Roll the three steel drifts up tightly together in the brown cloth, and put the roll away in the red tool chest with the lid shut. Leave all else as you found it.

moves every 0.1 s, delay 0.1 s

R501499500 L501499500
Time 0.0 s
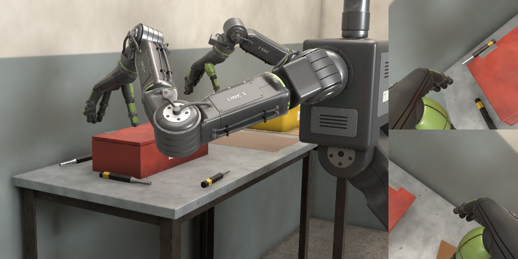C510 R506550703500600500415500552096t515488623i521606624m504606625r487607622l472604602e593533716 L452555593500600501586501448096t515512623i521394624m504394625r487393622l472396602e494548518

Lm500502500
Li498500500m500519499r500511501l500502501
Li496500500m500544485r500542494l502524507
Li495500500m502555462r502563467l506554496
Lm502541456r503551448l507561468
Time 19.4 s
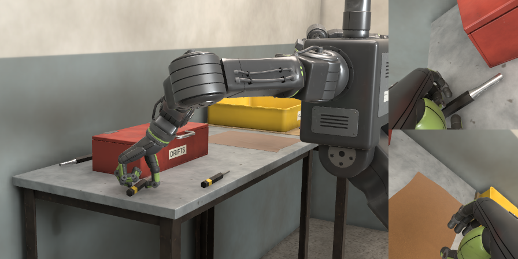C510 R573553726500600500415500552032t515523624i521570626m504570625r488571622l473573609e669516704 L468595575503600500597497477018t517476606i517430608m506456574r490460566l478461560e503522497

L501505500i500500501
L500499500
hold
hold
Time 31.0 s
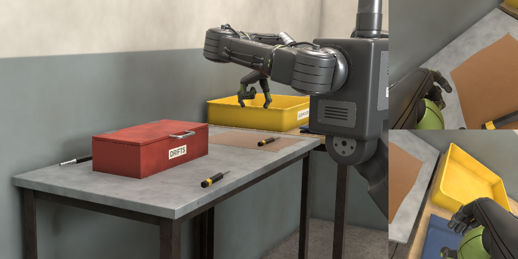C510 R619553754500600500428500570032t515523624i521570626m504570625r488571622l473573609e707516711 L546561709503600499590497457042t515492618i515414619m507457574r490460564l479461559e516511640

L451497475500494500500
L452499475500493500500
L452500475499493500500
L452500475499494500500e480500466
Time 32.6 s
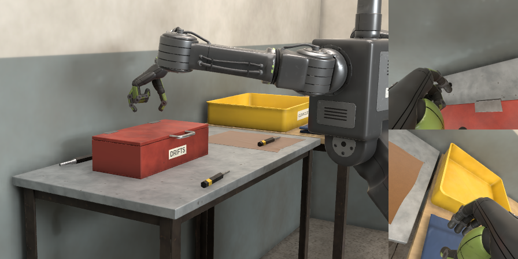C510 R618553754500600500428500570032t515523624i521570626m504570625r488571622l473573609e707517711 L463559666505600500600495493042t515492618i515414619m507457574r490460565l479461559e490514587

L452500475500494500500
L453505475500493500500
L456513477500494500500
L465528481500495501500
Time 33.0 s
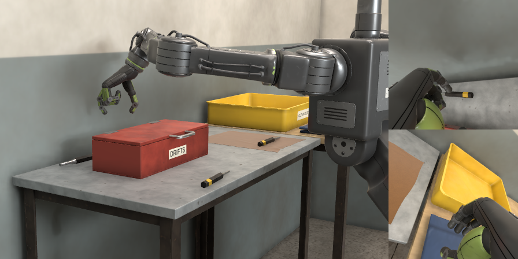C510 R618553754500600500428500570032t515523624i521570626m504570625r488571622l473573609e707517711 L442560655506600500600494503042t515492618i515414619m507457574r490460565l479461559e490517583

L476540487500496501500
L485547491e500517500
L491544494500498501500
L496527497
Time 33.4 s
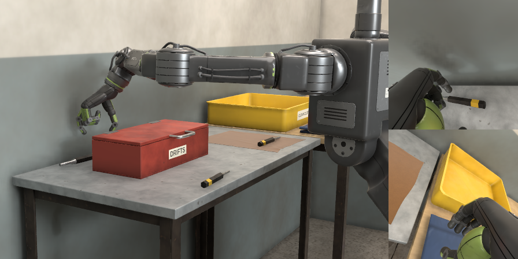C510 R618553754500600500428500570032t515523624i521570626m504570625r488571622l473573609e707517711 L430578649506600500599494508042t515492618i515414619m507457574r490460565l479461559e490525583

hold
L501499500501500500500
hold
L500501500
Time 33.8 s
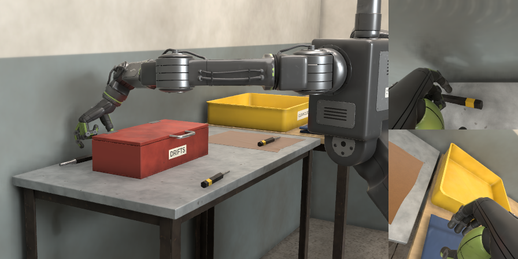C510 R618553754500600500428500570032t515523624i521570626m504570625r488571622l473573609e707516711 L429583649505600501599495510042t515492618i515414619m507457574r490460565l479461559e490526584

L498510503500501501500
L498518505500501502500
L501517502500501499500
L505510497500500495500
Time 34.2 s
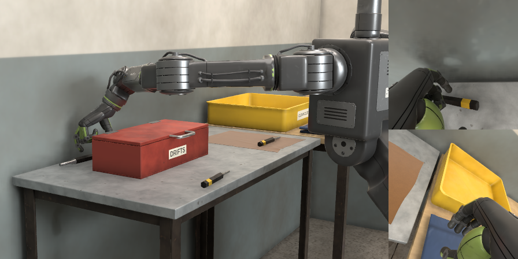C510 R618553754500600500428500570032t515523624i521570626m504570625r488571622l473573609e707517711 L429587650504600500600496509042t515492618i515414619m507457574r490460565l479461559e490528585

L509502492501500492500
L511498490501500490500
L508497492501500493500
hold
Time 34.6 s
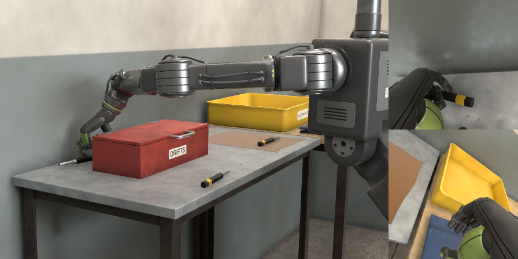C510 R618553754500600500428500570032t515523624i521570626m504570625r488571622l473573609e707516711 L432590648516599501598484508042t515492618i515413619m507457574r490460565l479461559e490529583

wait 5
L501500499
hold
Li500501501
hold
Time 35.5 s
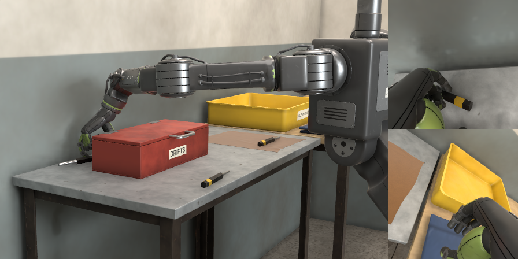C510 R618553754500600500428500570032t515523624i521570626m504570625r488571622l473573609e707517711 L433590647517599502598483508042t515492618i515413620m507457574r490460565l479461559e490529583

L500499499500501500500t500498497i500506494
L498496498500507500500t501488488i501512488
L495494498500514501500i501511489
L494494497501517502500t501490492i499495504
L495495496501517502500t501495498i499492507
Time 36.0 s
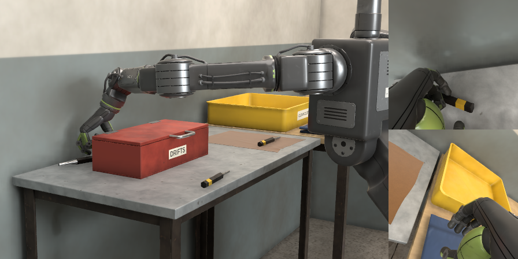C510 R618553754500600500428500570032t515523624i521570626m504570625r488571622l473573609e707517711 L432589647516599500599484498026t516482609i516425609m507457574r490460565l479461559e490529581

L496497496501517502500t500497499i501507496m500500499e500497489
L496498496501518502500t500499500i501504492m500499500
L496499496501518502500t500499500i501508493
L496499496502517502500i501504498
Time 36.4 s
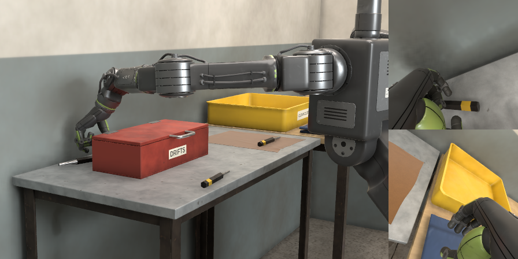C510 R618553754500600500428500570032t515523624i521570626m504570625r488571622l473573609e707517711 L429588645512599497594487469022t516478606i516425608m507456574r490460565l479461559e490529576

L495499497502517502500i501505500
L495499496501517502500i500503500
L496499496501517502500t500499499i500502499
L496499496501517502500t501492498i501508497m500500497r500500498l500499498
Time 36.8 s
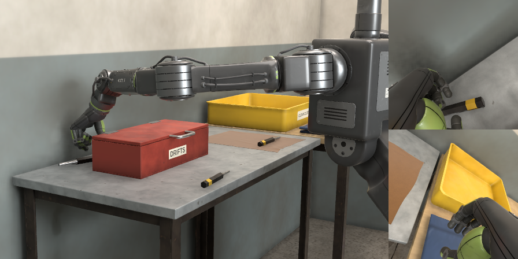C510 R618553754500600500428500570032t515523624i521570626m504570625r488571622l473573609e707517711 L427588644509600496585490449019t517477606i517430608m507456574r490460565l479461559e490530573

L496499496501518502500t500499499i500503499m500501500r499500500l500499500
L496499496501516502500t500501501i499498502r500500501l500500501
L497499497501510501500i499495502
L499499499r500500501
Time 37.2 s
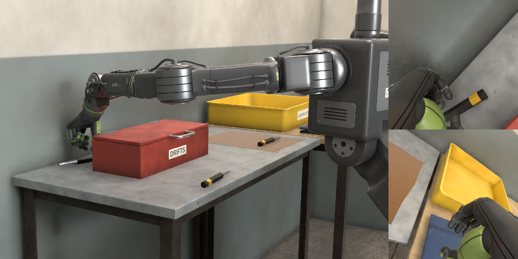C510 R618553754500600500428500570032t515523624i521570626m504570625r488571622l473573609e707517711 L425588643505600495570493429014t517474605i517434607m507457574r490460565l479461559e491531572

Li500499500
hold
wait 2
L501500499
L500502499500501501500
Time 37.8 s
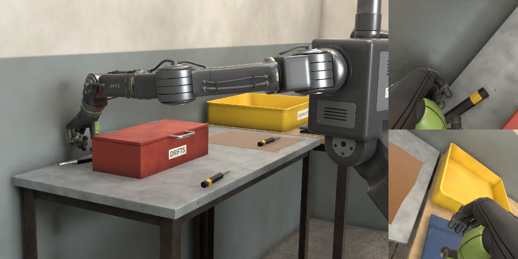C510 R618553754500600500428500570032t515523624i521570626m504570625r488571622l473573609e707517711 L425588643504600495568494427017t517476607i517430608m507457574r490460566l479461560e491532572

L499504499501502501500
L498505498501502501500
L499505498
L500505499501501501500
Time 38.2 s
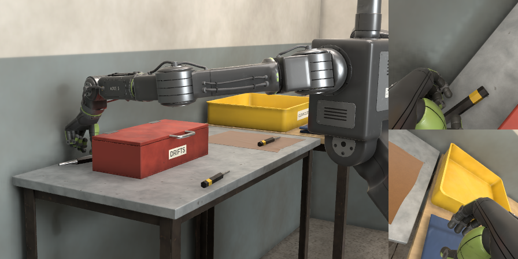C510 R618553754500600500428500570032t515523624i521570626m504570625r488571622l473573609e707517711 L424590642503600496566495425017t517476607i517430608m507457574r490460566l479461560e491533572

L500504500
L500504499
L501504500
L501505500
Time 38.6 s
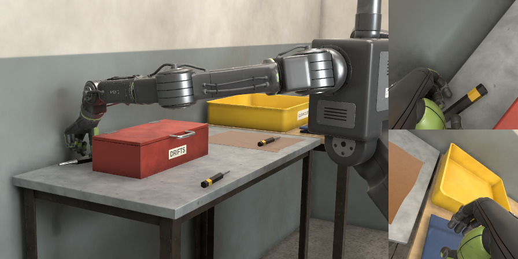C510 R618553754500600500428500570032t515523624i521570626m504570625r488571622l473573609e707517711 L424592642502600497566496425017t517476607i517430608m507457574r490460566l479461560e491534572

L500505499
L500505499
L501505499
L501505500
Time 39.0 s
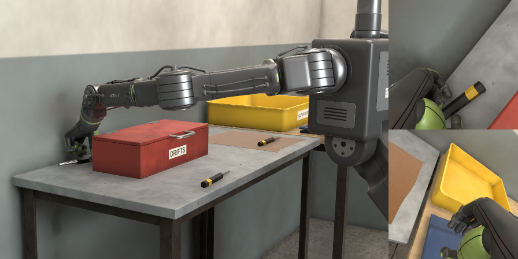C510 R618553754500600500428500570032t515523624i521570626m504570625r488571622l473573609e707517711 L424595642502600497566496425017t517476607i517430608m507457574r490460566l479461560e491535572

L500505499
L501498499
L501498499
hold
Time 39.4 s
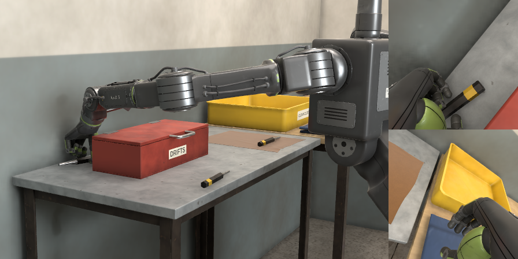C510 R618553754500600500428500570032t515523624i521570626m504570625r488571622l473573609e707517711 L424595642502600497566496425017t517476607i517431607m507457574r490460566l479461560e491535572

hold
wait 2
Lt501495500i500505501
hold
Li501505500
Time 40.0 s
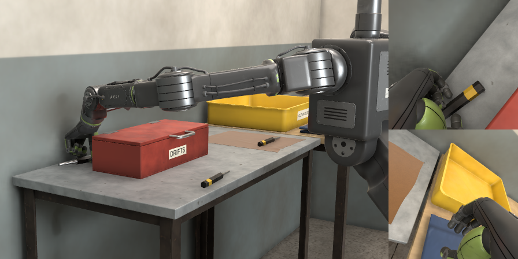C510 R618553754500600500428500570032t515523624i521570626m504570625r488571622l473573609e707517711 L424595642502600497566496425012t517472607i517434608m507457574r490460566l479461560e491535573

Li501505500
Lt500499500i501505500
Lt500498500i500505500
Lt500497500i500503500
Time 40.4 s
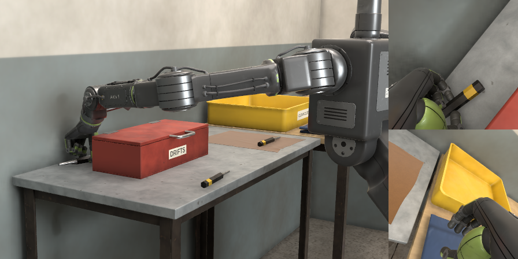C510 R618553754500600500428500570032t515523624i521570626m504570625r488571622l473573609e707517711 L424595642502600497566496425007t517470607i518439608m507457574r490460566l479461560e491535573

Lt500500499i500501499
Lt500494497i501507496m500499498r500500498l500500498
L501501499t501488494i502512493m500500497r500500497
Lt502485493i503514492m500500497l501500497
L500500500m500500497r500500497l501499497
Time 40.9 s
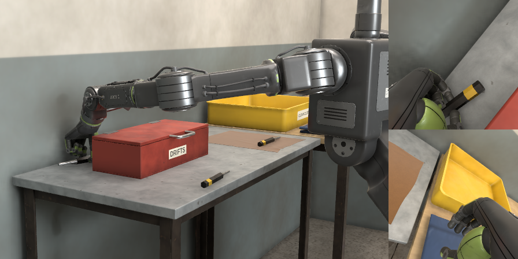C510 R618553754500600500428500570032t515523624i521570626m504570625r488571622l473573609e707517711 L424596642502600497566496425004t517468606i518442606m507457572r490460564l479461558e491535572

L500500500t502486493i503513494m500500497r500500497
L501501500m500500497r500500497l501500498
L501501499m500500497r500500497l500500498
hold
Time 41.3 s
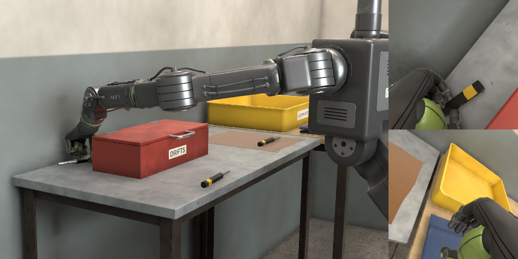C510 R618553754500600500428500570032t515523624i521570626m504570625r488571622l473573609e707517711 L424595643502600497566496425003t518467606i518441607m507457568r490460561l479460555e491536573

Li503514493m500500497r500499497l500500498
hold
Lm500500497l500499498
hold
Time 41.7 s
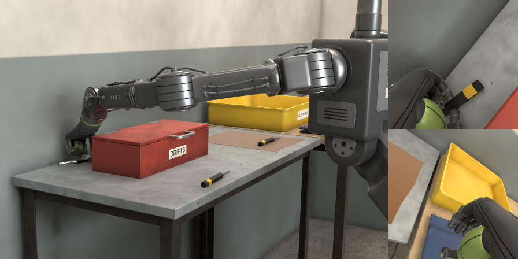C510 R618553754500600500428500570032t515523624i521570626m504570625r488571622l473573609e707517711 L424595643502600497566496425003t518467606i518441607m507457565r490459558l479460553e491536573

Lm500499498r500499499
L500500499
L500496499m500499499r500499499l500499499
L501490499
L501481499
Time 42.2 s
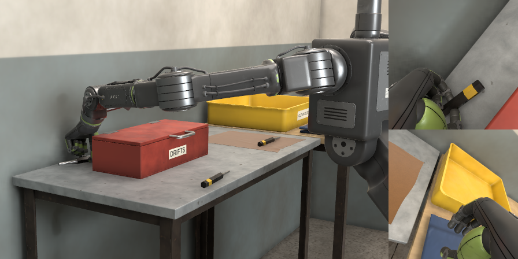C510 R618553754500600500428500570032t515523624i521570626m504570625r488571622l473573609e707517711 L424594642503600497566496425003t518467606i518441607m507455563r490458556l478458551e491535572

L501471499t501486492r499499499
L501457499
L503447499
L506443499
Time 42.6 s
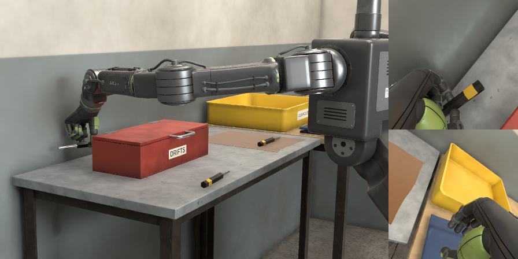C510 R618553754500600500428500570032t515523624i521570626m504570625r488571622l473573609e707517711 L425578642502600497566496425003t518467606i518441607m507455563r490457556l478458551e491529570

L514448499e500480491
L529459499e503484482
L536473499e505488478
L524487498e503496486
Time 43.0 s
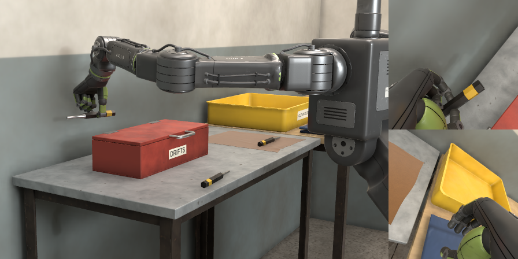C510 R618553754500600500428500570032t515523624i521570626m504570625r488571622l473573609e707517711 L435561642502600497566496425003t518467606i518441607m507455563r490457556l478458551e492523563

L509495499e501500496
Le500501500
hold
hold
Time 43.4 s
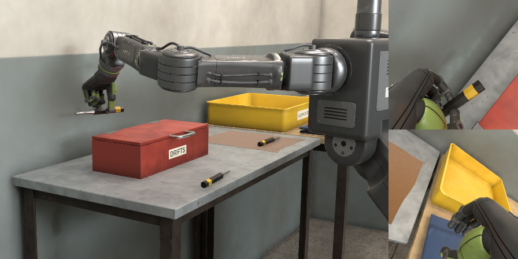C510 R618553754500600500428500570032t515523624i521570626m504570625r488571622l473573609e707516711 L437560642502600497566496425003t518467606i518441607m507455563r490457556l478458551e492523562

hold
hold
hold
L501498500
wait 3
B498495504
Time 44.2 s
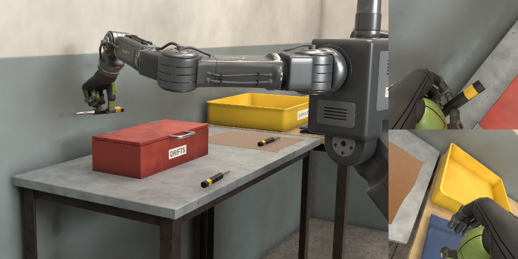C510 R618553754500600500428500570032t515523624i521570626m504570625r488571622l473573609e707516711 L437560642502600497566496425003t518467606i518441607m507455563r490457556l478458551e492523562

B495484512
B490469522
B486457531
B483448537
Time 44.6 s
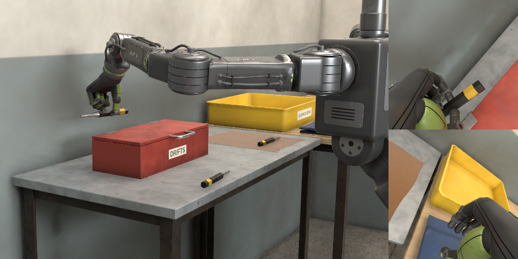C510 R619553757501600501425500566032t515523624i521570626m504570625r488571622l473573609e710516717 L443561638503600497569496428003t518467606i518441607m507455563r490457556l478458551e500523561

B482444541
B483443541
B485449537
B487458531
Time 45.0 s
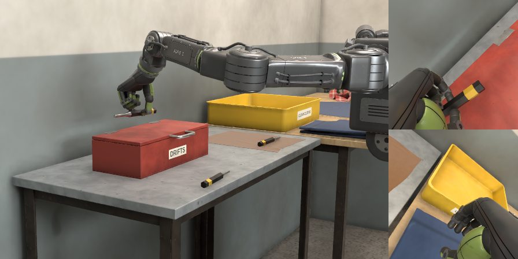C510 R626553772500600500417500556032t515523624i521570626m504570625r488571622l473573609e720516745 L467560630503600497578496438003t518467606i518441607m507455563r490457556l478458551e535523561

B490471522
B495485511
hold
hold
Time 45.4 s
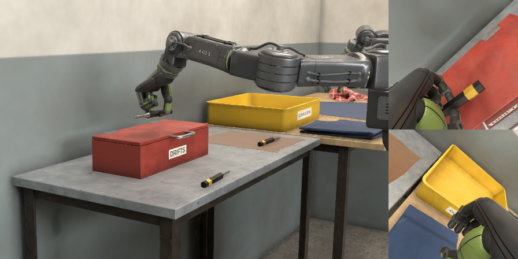C510 R627553776500600500415500553032t515523624i521570626m504570625r488571622l473573609e721516754 L474560628503600497581496441003t518467606i518441607m507455563r490457556l478458551e545523561

hold
hold
hold
hold
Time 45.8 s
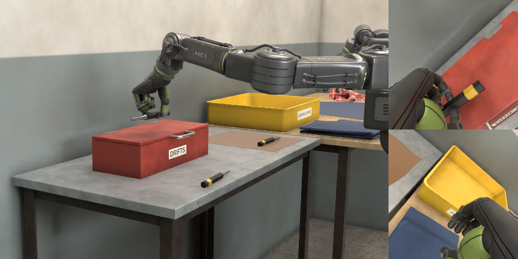C510 R626553776500600500415500553032t515523624i521570626m504570625r488571622l473573609e721516753 L473560627503600498581496441003t518467606i518441607m507455563r490457556l478458551e545523561

hold
hold
L503499502
L515498517500500499500
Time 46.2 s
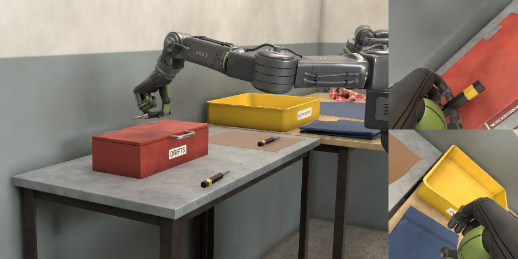C510 R626553776500600500415500553032t515523624i521570626m504570625r488571622l473573609e722516754 L474560628503600498581496441003t518467606i518441607m507455563r490457556l478458551e545523562

L529498533499499499500
L537498542499499499500
L538498543499499498500
L537498543499499498500e492495520
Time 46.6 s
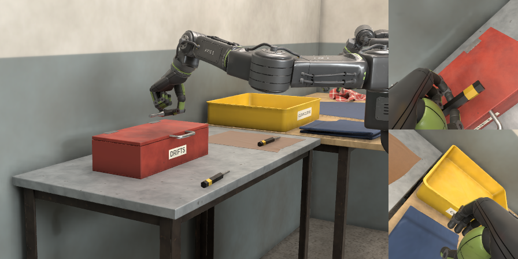C510 R626553776500600500415500553032t515523624i521570626m504570625r488571622l473573609e722516754 L485560642505600497581494442003t518467606i518441607m507455563r490457556l478458551e543523564

L536498542499499498500e491494524
L536498541499499498500e491495527
L537498542499499498500e491497531
L537498542499499498500e492496533
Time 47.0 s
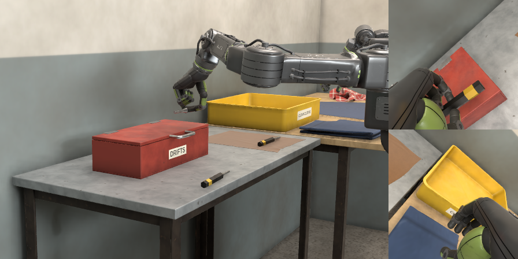C510 R626553776500600500415500553032t515523624i521570626m504570625r488571622l473573609e722516754 L501560660508600495582491443003t518467606i518441607m507455563r490457556l478458551e540521574

L536498541e493495537
L536498541499500498500e495494538
L536498541499499498500
L536498541499499498500
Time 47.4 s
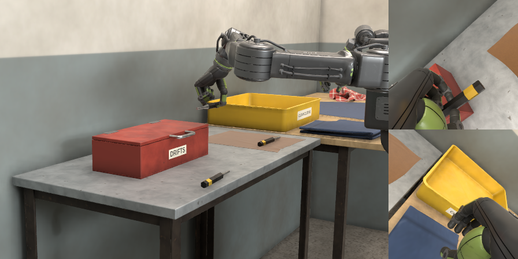C510 R626553776500600500415500553032t515523624i521570626m504570625r488571622l473573609e722516754 L516560679510599493582488444003t518467606i518441607m507455563r490457556l478458551e536519589

L536498541499499498500
L536498540
L537498540499499499500e508493547
L536498540499499499500e511493547
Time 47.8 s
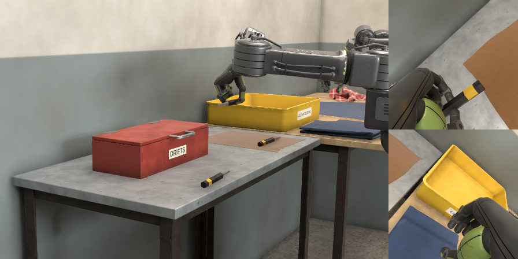C510 R626553776500600500415500553032t515523624i521570626m504570625r488571622l473573609e722517754 L532560697513599492583485446003t518467606i518441607m507455563r490457556l478458551e537518608

L536498541499499498500e514497547
L536500541e517498546
L535504540500499498500e521498547
L533514536500499499500
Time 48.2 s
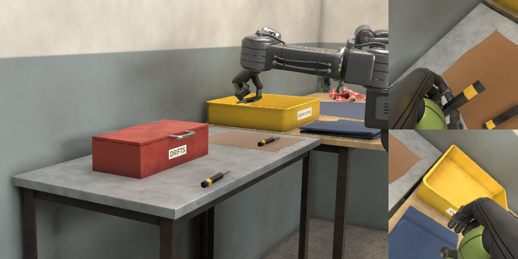C510 R626553776500600500415500553032t515523624i521570626m504570625r488571622l473573609e722516754 L547561715515598490583482447003t518467606i518441607m507455563r490457556l478458551e542516629

L529526531499499499500
L520539522
L512547514
L508551507501500499500
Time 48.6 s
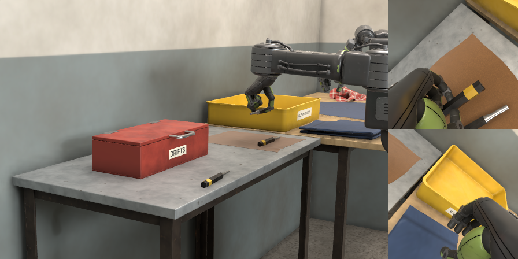C510 R626553776500600500415500553032t515523624i521570626m504570625r488571622l473573609e721516754 L557574728517598489583480449003t518467606i518441607m507455563r490457556l478458551e550521644

L506548504e507526508
L504536502
L501522500
L500510499e502511500
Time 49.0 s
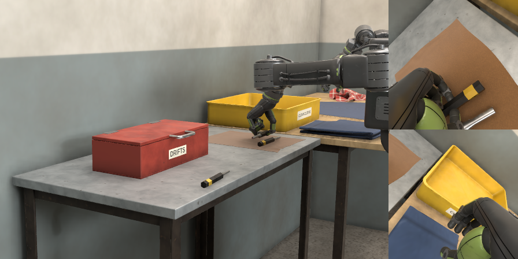C510 R626553776500600500415500553032t515523624i521570626m504570625r488571622l473573609e721516754 L559593730518598489583479449003t518467606i518441607m507455563r490457556l478458551e553532647

hold
hold
Lt501485492i503516492
hold
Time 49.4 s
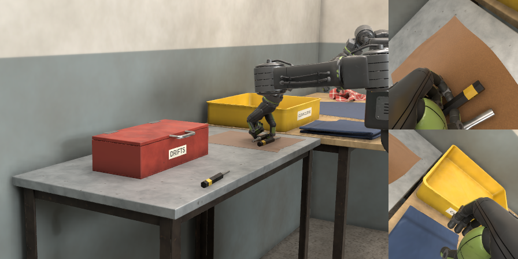C510 R626553776500600500415500553032t515523624i521570626m504570625r488571622l473573609e722516754 L559594730518598489583479449003t518467606i518442607m507455563r490457556l478458551e553535647

hold
L500499498
hold
L500498498
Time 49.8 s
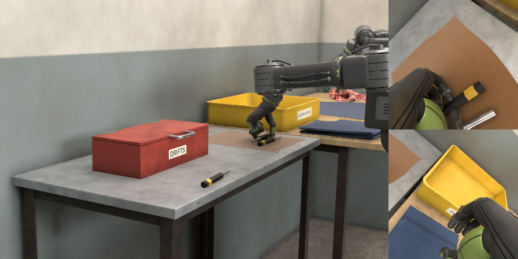C510 R626553776500600500415500553032t515523624i521570626m504570625r488571622l473573609e722516754 L559594730518598489583479449003t517467607i519442608m507455563r490457556l478458551e553535647

L500498498
hold
hold
L500499499t502486492i503514492m500500501r500500501l500500501
L499499499t501494496i501504496m500501505r500502503
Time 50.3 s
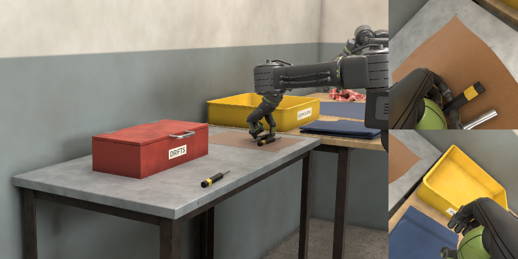C510 R626553776500600500415500553032t515523624i521570626m504570625r488571622l473573609e721516754 L559594730518598489583479449003t517467607i518442608m507455563r490457556l478458551e553535647

L498498500t500504500i499493499m500502508r500502506l501501504
L498496500t499508500i498489500m500500506r500502509l501502505
L499490500t499510500i499489500m499500506
L498484497t499506500m499500505
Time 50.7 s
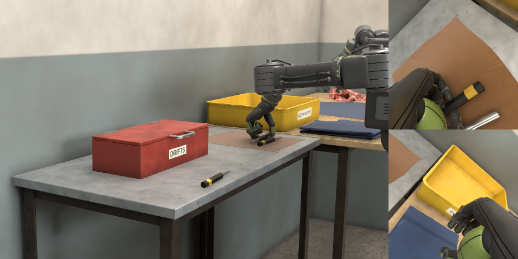C510 R626553776500600500415500553032t515523624i521570626m504570625r488571622l473573609e721516754 L558593730518598489583479449015t517474607i517432607m506456571r490460564l478460556e553534647

L494475484500499501500t500502500i500499500l500500502
L490469468500499502500
L486471456501499502500l500500502
L484481450501499502500e475488456
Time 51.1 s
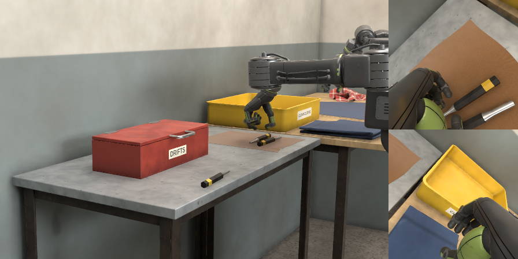C510 R626553776500600500415500553032t515523624i521570626m504570625r488571622l473573609e721516754 L555582719516598490584482449017t517476607i517430607m506457574r490460566l478460558e546529636

L483491448e478491454
L483497447500499501500
L483499446500499501500l501501501
L483499447501499501500
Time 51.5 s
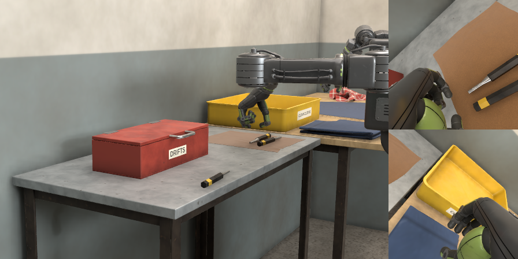C510 R626553776500600500415500553032t515523624i521570626m504570625r488571622l473573609e721517754 L548580700514599492585484450017t517476607i517431607m506457574r490460566l478460559e539526620

L483500447501499502500
L483499447e497496447
L483499447500499501500
L482499448500499501500
